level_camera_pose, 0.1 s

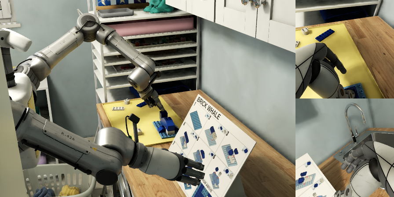R 89 551 901, 53 57 63, 76 0 -65, 49, tips 13 18 134, 25 83 135, 7 84 136, -11 84 131. L 38 718 1708, 56 83 -6, 24 -23 -94, 26, tips 14 -22 134, 16 -80 136, 7 -47 80, -11 -43 71. Base. Camera 796, -1 36 93, 100 4 0
R522638475553557563576500435049t500500500i500500500m500500500r500500500 L509679677556583494524477406026t500500500i500500500m500500500r500500500 B500500500

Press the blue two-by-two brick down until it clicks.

Rm500500499r500501500 L510682677555583495524478406026
